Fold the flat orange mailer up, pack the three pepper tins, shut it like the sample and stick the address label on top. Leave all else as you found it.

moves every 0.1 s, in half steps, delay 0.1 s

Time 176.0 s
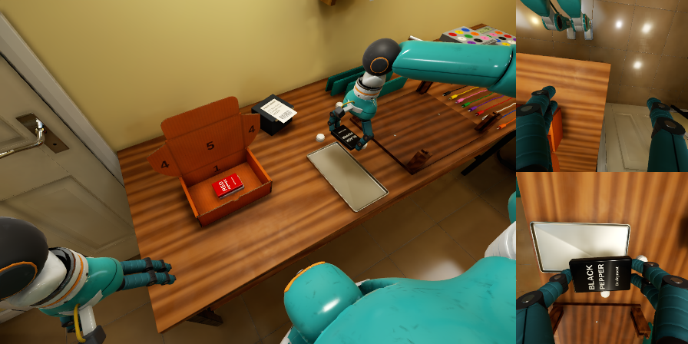C555 R561624369500600500437500578080t500450646i512547647m488547646e628560338 L444609263500600500415500447126t500575646i512426647m488426647e411563198

R386492467500440500500
R386494467500440500500
R386498467500438500500
R386498467502438501500
R386498467502440501500e396506514
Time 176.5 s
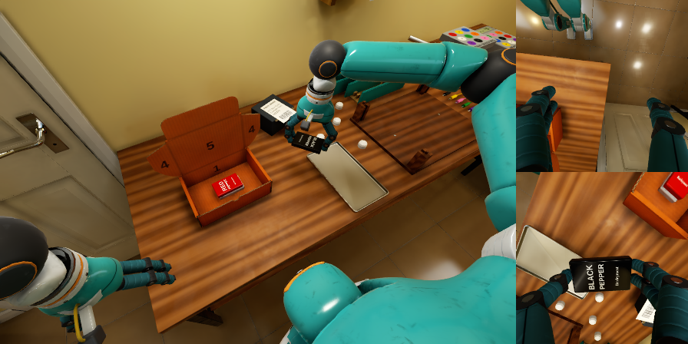C555 R530622361500600500405500531080t500450646i512547647m488547646e603563347 L444609264500600500415500447126t500575646i512426647m488426647e411563198

R386498467500442500500e393504508
R388500467500444500500e393506500
R391508466500448500500e394512494
R396506469502454501500e400508486
R400512467501458503500e403510481
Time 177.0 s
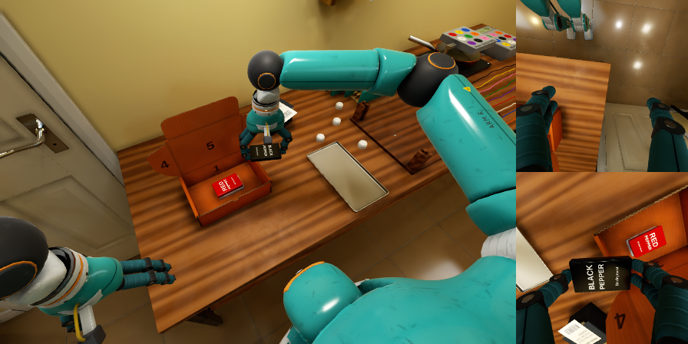C555 R500623352500600500402500481080t500450646i512547647m488547646e574565346 L444609264500600500415500447126t500575646i512426647m488426647e411563198

R400516467499458502500
R400516467502460501500
R408514470502464501500
R444508481502478501500
R482502495
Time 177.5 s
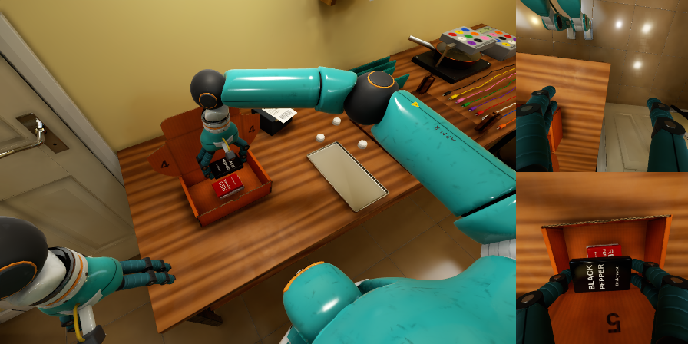C555 R476627344500600500413500450080t500450646i512547647m488547646e551569338 L444609263500600500415500447126t500575646i512426647m488426647e411563198

hold
R502502501499500502500
hold
R500504500
R500522500
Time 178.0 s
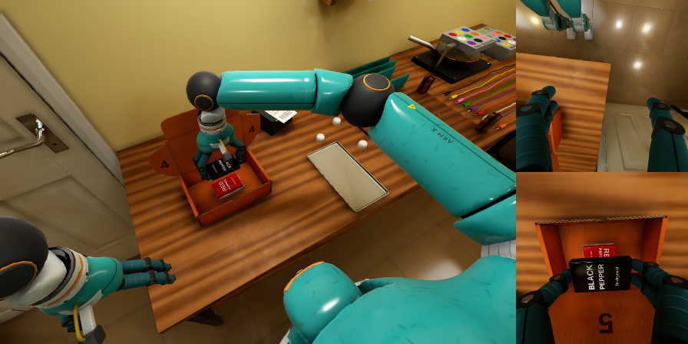C555 R476627344499600500413499450080t500450646i512547647m488547646e551569338 L444609264500600500415500447126t500575646i512426647m488426647e411563198

R500546500
R500566500
R500570500498498499500e497532498
R500560500
R500544500
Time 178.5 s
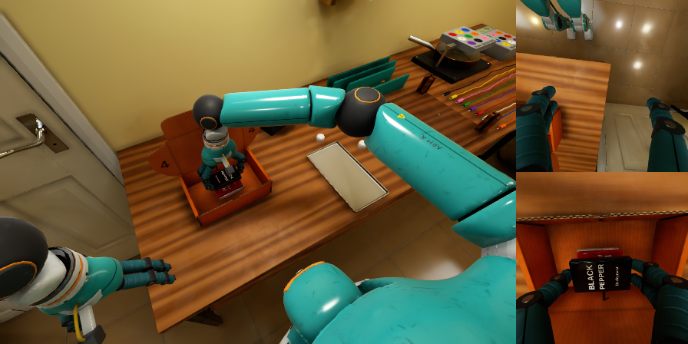C555 R476642344500600499414500449080t500450646i512547647m488547646e550576338 L444609264500600500415500447126t500575646i512426647m488426647e411563198

R500536500
R500528500
R500516500
hold
hold
